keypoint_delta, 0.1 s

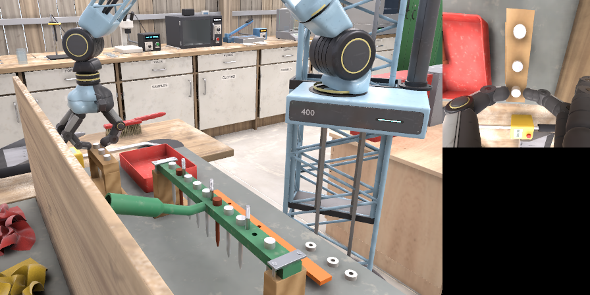R -348 387 1018, -1 100 -1, -85 -1 -52, 24, tips 0 -25 158, 30 122 159, 0 22 160, -30 125 157. Camera 495, 0 36 93, 100 1 0

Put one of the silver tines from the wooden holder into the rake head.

R500501500493500497506500505t500504500i500503497m500495500r500500500
